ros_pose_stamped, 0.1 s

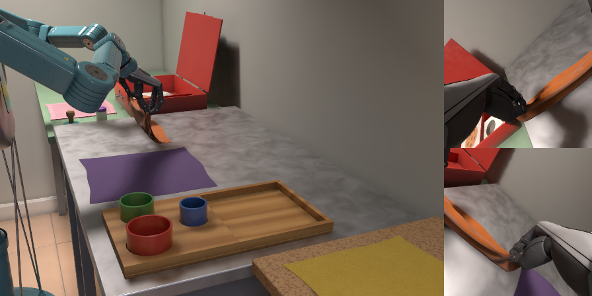R 526 -87 101, 1 0 -100, 99 -10 1, 0, tips 15 40 124, 22 51 126, 4 50 124. L 549 147 101, 1 0 -100, -100 10 -1, 0, tips 17 -41 123, 23 -53 125, 5 -49 123. Base. Camera 35 -1470 498, 44 83 -34, 88 -47 0
right_pose: {position: {x: 0.5258, y: -0.0870, z: 0.1009}, orientation: {x: 0.742, y: 0.670, z: 0.004, w: 0.003}}
right_gripper: {position: 0.0000}
right_thumb: {thumb_x: 0.0149, thumb_y: 0.0400, thumb_z: 0.1238}
right_index: {index_x: 0.0219, index_y: 0.0508, index_z: 0.1258}
right_middle: {middle_x: 0.0040, middle_y: 0.0500, middle_z: 0.1237}
left_pose: {position: {x: 0.5490, y: 0.1474, z: 0.1012}, orientation: {x: -0.672, y: 0.740, z: -0.003, w: 0.004}}
left_gripper: {position: 0.0000}
left_thumb: {thumb_x: 0.0175, thumb_y: -0.0405, thumb_z: 0.1232}
left_index: {index_x: 0.0225, index_y: -0.0533, index_z: 0.1252}
left_middle: {middle_x: 0.0053, middle_y: -0.0494, middle_z: 0.1231}
base: {forward: 0.0000, left: 0.0000, turn_left: 0.000}

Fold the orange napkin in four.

right_pose: {position: {x: 0.4941, y: -0.0842, z: 0.0798}, orientation: {x: 0.742, y: 0.671, z: 0.002, w: 0.001}}
right_thumb: {thumb_x: 0.0190, thumb_y: 0.0712, thumb_z: 0.1081}
right_index: {index_x: 0.0188, index_y: 0.0277, index_z: 0.1136}
right_middle: {middle_x: 0.0046, middle_y: 0.0425, middle_z: 0.1194}
left_pose: {position: {x: 0.5173, y: 0.1507, z: 0.0803}, orientation: {x: -0.672, y: 0.740, z: -0.002, w: 0.003}}
left_thumb: {thumb_x: 0.0196, thumb_y: -0.0696, thumb_z: 0.1084}
left_index: {index_x: 0.0187, index_y: -0.0317, index_z: 0.1141}
left_middle: {middle_x: 0.0051, middle_y: -0.0428, middle_z: 0.1193}
base: {forward: 0.0000, left: -0.0003, turn_left: 0.000}
